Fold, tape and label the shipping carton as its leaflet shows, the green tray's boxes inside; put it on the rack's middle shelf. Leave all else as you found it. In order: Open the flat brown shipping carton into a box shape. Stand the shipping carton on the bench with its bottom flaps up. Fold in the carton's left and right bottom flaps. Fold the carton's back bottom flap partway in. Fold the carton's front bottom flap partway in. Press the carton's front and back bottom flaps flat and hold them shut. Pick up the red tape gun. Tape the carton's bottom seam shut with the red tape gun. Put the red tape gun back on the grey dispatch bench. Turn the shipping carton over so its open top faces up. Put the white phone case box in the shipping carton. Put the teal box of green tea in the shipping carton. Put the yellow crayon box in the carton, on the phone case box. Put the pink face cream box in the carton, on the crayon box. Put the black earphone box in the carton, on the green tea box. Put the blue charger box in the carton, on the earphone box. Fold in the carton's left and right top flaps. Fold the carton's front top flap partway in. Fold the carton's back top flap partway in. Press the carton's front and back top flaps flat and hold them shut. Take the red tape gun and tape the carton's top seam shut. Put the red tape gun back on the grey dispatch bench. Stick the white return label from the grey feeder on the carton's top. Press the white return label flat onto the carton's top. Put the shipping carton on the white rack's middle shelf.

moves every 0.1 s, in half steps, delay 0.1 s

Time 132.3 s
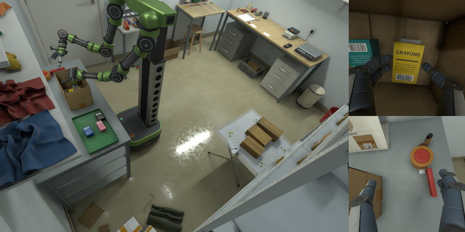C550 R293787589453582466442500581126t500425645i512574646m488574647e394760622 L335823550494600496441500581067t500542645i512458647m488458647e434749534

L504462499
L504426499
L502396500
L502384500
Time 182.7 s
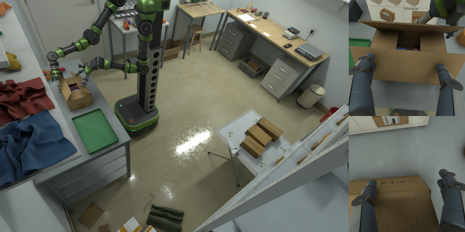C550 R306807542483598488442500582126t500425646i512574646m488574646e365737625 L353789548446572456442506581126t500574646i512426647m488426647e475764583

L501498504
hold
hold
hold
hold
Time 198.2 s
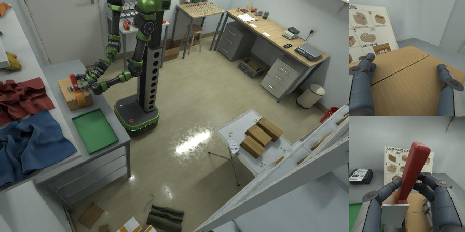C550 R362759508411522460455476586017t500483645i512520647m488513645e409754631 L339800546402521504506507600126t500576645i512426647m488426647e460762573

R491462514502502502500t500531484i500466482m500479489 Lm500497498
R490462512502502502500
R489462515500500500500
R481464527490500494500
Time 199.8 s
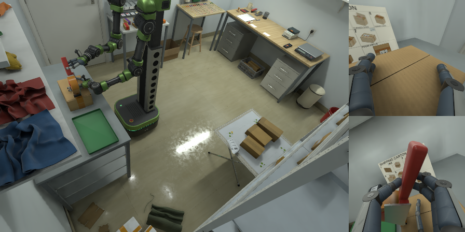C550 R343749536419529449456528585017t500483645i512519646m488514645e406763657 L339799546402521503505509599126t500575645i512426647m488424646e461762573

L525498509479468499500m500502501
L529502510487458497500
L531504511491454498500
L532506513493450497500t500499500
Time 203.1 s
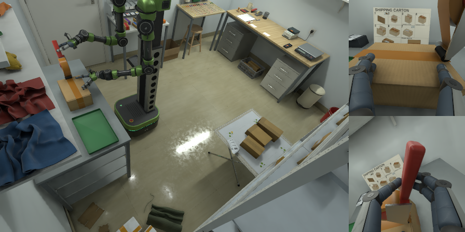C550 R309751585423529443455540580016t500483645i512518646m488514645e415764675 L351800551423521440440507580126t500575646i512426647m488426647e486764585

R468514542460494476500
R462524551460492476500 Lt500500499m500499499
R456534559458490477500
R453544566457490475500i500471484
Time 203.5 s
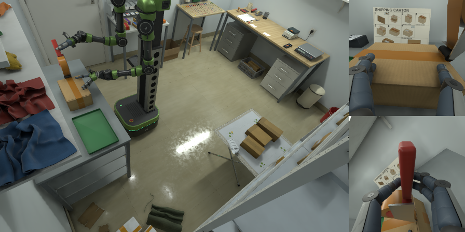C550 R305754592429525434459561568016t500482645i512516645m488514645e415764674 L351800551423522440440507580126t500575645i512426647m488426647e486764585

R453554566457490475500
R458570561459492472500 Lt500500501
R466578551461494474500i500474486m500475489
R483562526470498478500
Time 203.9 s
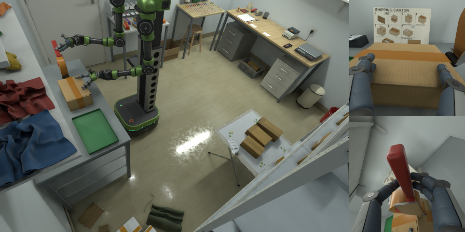C550 R298763601436519425465579550016t500482645i512514644m488516646e411764673 L351800551423522440440507580126t500575645i512426647m488426646e486764585

R499540504480500484500
R506514492481498488500
R506504492477496487500
R503498497470496484500
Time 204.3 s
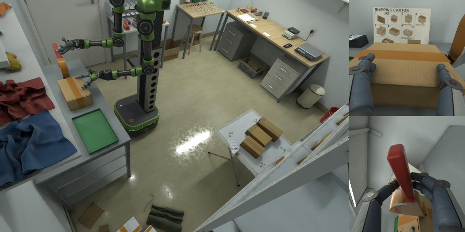C550 R297769603439515423472587540016t500482645i512514644m488516646e409764672 L351800551423522440440507580126t500575646i512426647m488426646e486764585

R502498498469496482500i500475488
R502498498474496485500
Rt500532483i500477489m500473488
hold
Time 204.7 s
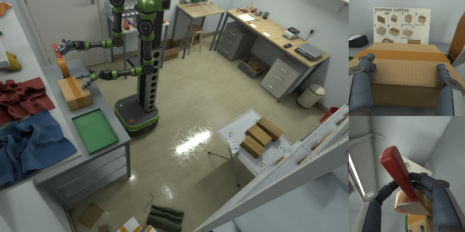C550 R297769603441509420477593527016t500481645i512512643m488518646e408764672 L351800551423522440440507580126t500575646i512426647m488426646e486764585

Lt500501499
Ri500479490
hold
R504498499495500495500
R500506500487498487500 Lm500499500
R498516502479494478500
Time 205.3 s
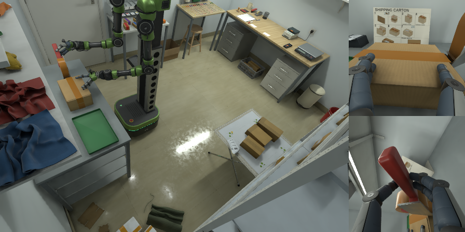C550 R297769603442508419478594526016t500481645i512512643m488518646e408764672 L351800551423522440440507580126t500575645i512426647m488426646e486764585

R498530502479494480500 Lt500501500
R502542500
R503548497490498492500t500533482i500480491m500470487
R503552497
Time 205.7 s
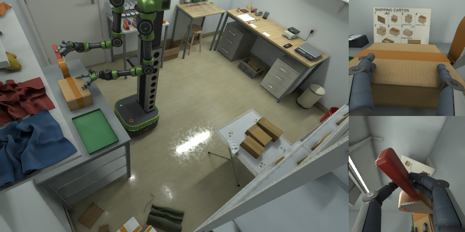C550 R296773603444507417484597519017t500481646i512512643m488519646e406764671 L351800551423522440440507580126t500575646i512426647m488426647e486764585

R505554497
R503554497
R505554495
R505548493
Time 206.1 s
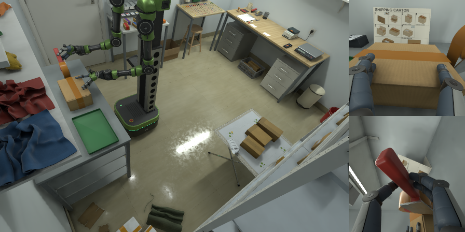C550 R296781604444507417485597518017t500481646i512512643m488519646e403764671 L351800551423522440440507580126t500575646i512426647m488426647e486764585

R514524480504498501500t500534481i500481491
R526492468514498509500
R533468456524498515500
R540454450527500519500 Lt500502499
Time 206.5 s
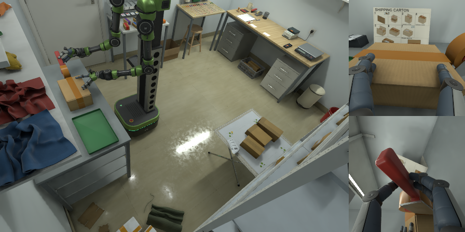C550 R297787602444508417482596522017t500481645i512512643m488519646e402764670 L351800551423522440440507580126t500575646i512426647m488426647e486764585

R540450448529500520500i500482492m500469486
R538448450530500522500
R524440472529498520500 Lm500503501
R505428497529498518500 Lt500505498
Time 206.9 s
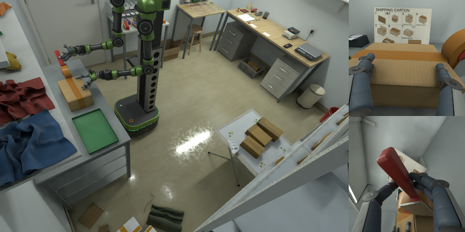C550 R301779595442516420471588538017t500482645i512512643m488519646e408764672 L351800551423522440439507579126t500572646i512426647m488422645e486764585

R490418519527498519500 Lt500506498m500505502
R479414533525500519500 Lt500506498m500506503
R482438531
R488462521 Lt500505498m500506503
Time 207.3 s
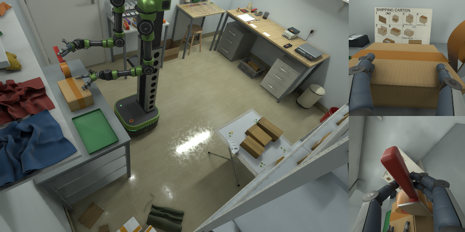C550 R302768595441523422461576552016t500482645i512513644m488519646e410764672 L351800550423521439439507579126t500574646i512426647m488423646e486764585

Lm500506502
Lt500505497m500507502
Lt500506497
Lm500507502
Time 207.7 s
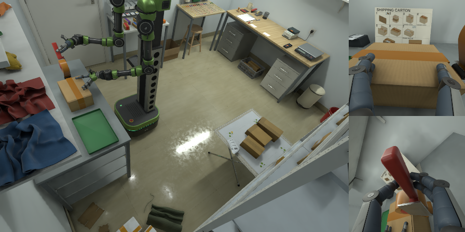C550 R300764598440524423459573555016t500482645i512513644m488519646e409764672 L351800550424521439439507579126t500574646i512426647m488424646e486764585

R498500502500502500500 L503506503t500499499i500504500m500509502
R493502504499502506500 L502482500497502495500t500489499i500512500m500515501
R489504507501504514500 L505452493494502493500t500489500
R486506509500504520500 L508430480490504490500t500488500i500510499m500513500
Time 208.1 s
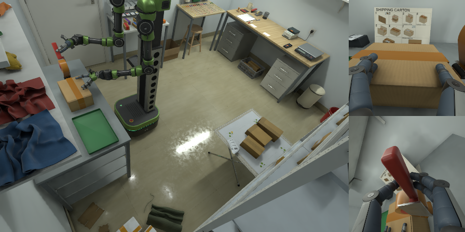C550 R299764598439523424458572555016t500482645i512513644m488519646e409764672 L351799551423522440440508579118t500569646i512434647m488433647e486764585

R484506512501506524500 L513436458480506484500t500488500i500511500m500511500
R484506512501506524500 L519462438470508478500t500489500i500511500m500511500
R482506512502506526500 L522486423463510471500t500489500i500512500m500512500
R480508511502506526500 L520496416460512470500t500488500i500511500m500512500
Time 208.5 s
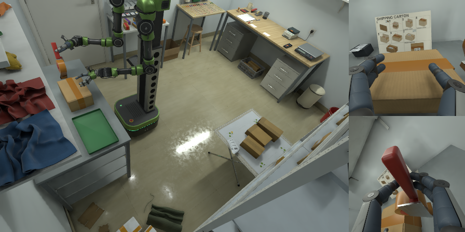C550 R296765600435516426451565558016t500483645i512513644m488519646e408764672 L352791544423522440444522580090t500555646i512447647m488448647e488763586

R480510511502508526500 L518500414460514468500t500488500i500512500m500512500
R480510511502508526500 L518500414460514468500t500489500i500512500m500512500
R480510513502508526500 L520502416460512466500t500488500i500512500m500512500
R480508513502506528500 L522502415460512466500t500488500i500512500m500512500
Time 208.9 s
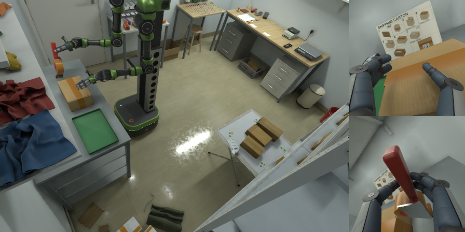C550 R292767602430508429444556561016t500483645i512514644m488519646e406764671 L355791531422522441456548576062t500541646i512461647m488462647e485764587

R480510513502506528500 L520502416460512468500t500488500i500512500m500512500
R480510513502506528500 L522502413462512468500t500488500i500512500m500512500
R478510513500506529500 L521504409462512468500t500488500i500512500m500511500
R476510513500506529500 L523508401460512466500t500491497i500507498m500507498
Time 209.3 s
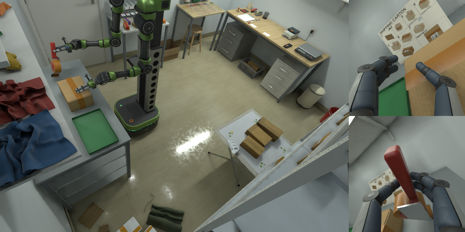C550 R289769604427498431438546564016t500483645i512514645m488519646e403764671 L358791517422523442471570566033t500526646i512475647m488476647e480764586

R474512514502508528500 L526516386460512466500t500478491i500517494m500518494
R471514517502508528500 L528526371460512466500t500495499i500504499m500504499
R469516517502508528500i500479492m500469485 L531532356460512468500t500488496i500510497m500509497
R467518518502506528500 L534536349460512468500t500508504i500495503m500495503
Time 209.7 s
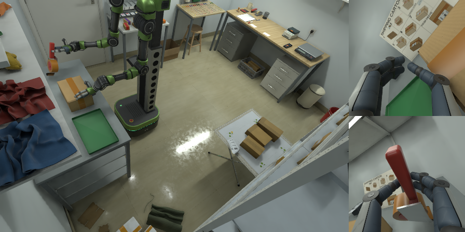C550 R284771606426488434435535567016t500483644i512514645m488519646e398763670 L361794500422524442489586550007t500511642i512487644m488488644e473764581

R467522518502506528500 L533536345460512468500t500508504m500494503
R469526517502506526500 L535536345460512466500m500493503
R478542513500506520500i500478489 L535536347460512466500i500497501
R488554509502504510500 L534534357464512467500
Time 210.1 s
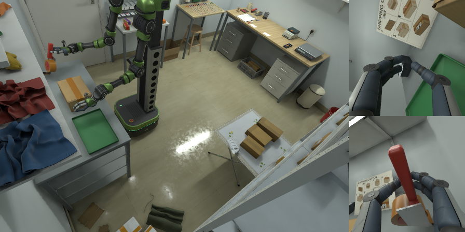C550 R279775609426478436433524570016t500484644i512515646m488519646e390762669 L366800475422524443508595530018t500518645i512483646m488483647e464763570

R495562505513502495500 L524522398474508477500
R500560502525500482500 L514512444
R502560502535500474500
R505564503540500468500
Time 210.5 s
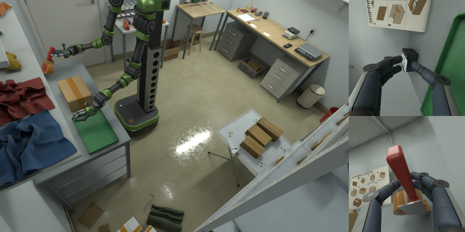C550 R278784609425483435433519572016t500484644i512514645m488520647e385760669 L369804459422526443520597516019t500519646i512483646m488482647e459759559

R501568504542502466500t500531483i500479491m500467483
R498570502541502464500
R498572502539502465500
R498572502539502465500
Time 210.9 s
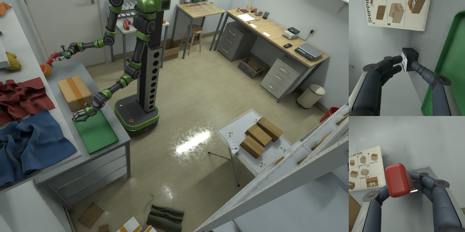C550 R278795609425510435437514576016t500484644i512515645m488519647e389762670 L369804459422526443521597516019t500519646i512483646m488482647e458759558

R500576502540500467500
R500578502542500466500
R500584500542500466500
R500586498542502466500
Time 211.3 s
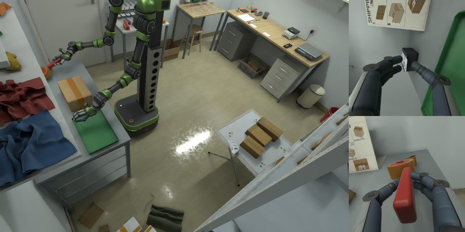C550 R278808609429537440439508579015t500484644i512515645m488518646e388761669 L369804459422526442521597516019t500519646i512483646m488482647e458759558

R500590498542502466500
R498584498539502471500t500522490i500484494m500478490
R498560498528500479500t500506498i500495499m500493498
R500534500t500499500i500501500m500501500
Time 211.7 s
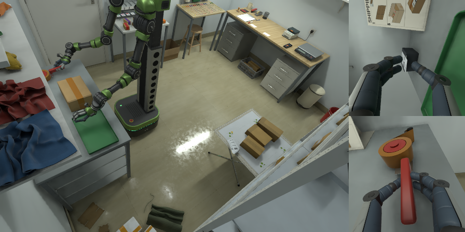C550 R277823609436560451440501580015t500484644i512515646m488517646e383760667 L369804459422526442521597516019t500519646i512483646m488482647e458759558

Rt500498500i500501500m500503500
Rt500497500i500502499m500504500
Rt500496500i500504500m500505500
Rt500487500i500513500m500510500
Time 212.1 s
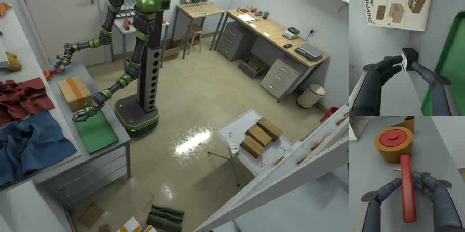C550 R277825609438564454440500580022t500481645i512519646m488520646e380759666 L369804459422526442521597516019t500519646i512483646m488482647e458759558

Rm500509500
Rt500492500i500508500
Rt500497501
R502486502502500500500t500495501i500505500m500506500
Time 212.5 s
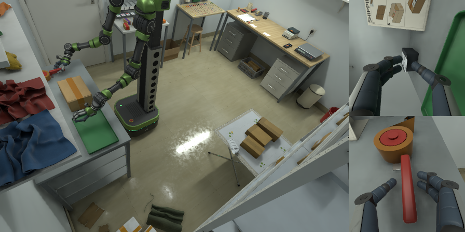C550 R277826609438564454440500580044t500469645i512530646m488530646e380759666 L369804459422526442521597516019t500519646i512483646m488482647e458759558

R509444504507500496500t500487500i500513500m500513500
R516396507515502495500t500480500i500521500m500521500
R528360506521502493500t500475500i500525500m500525500
R542348503524502490500t500473500i500525500m500527500
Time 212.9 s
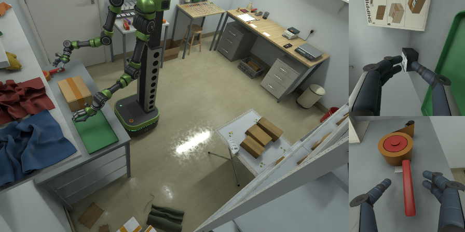C550 R279817610440567457440497580075t500453646i512545647m488545647e383760666 L369804459422526442521597516019t500519646i512483646m488482647e458759558

R557348498526502490500t500478500i500523500m500521500
R566350493528502490500i500517500m500515500
R572352490528502490500t500492499m500508499
R568362491527502492500t500496500
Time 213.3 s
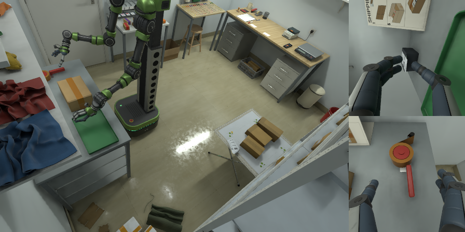C550 R287793609443576468440489579126t500428646i512573647m488572647e390762666 L369804459422526442520597516019t500519646i512483646m488482647e458759558

R550400493521502493500t500498500
R530444497m500501500
hold
hold
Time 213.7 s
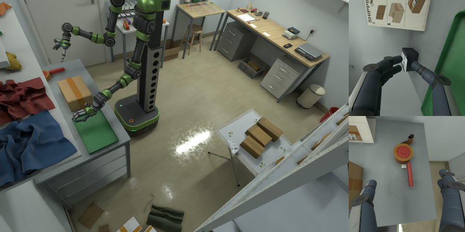C550 R294779608445580477441482579126t500425646i512575647m488574646e390761665 L369804459422526442520597516019t500519646i512483646m488482647e458759558

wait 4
R502498500 L502498502
hold
hold
hold
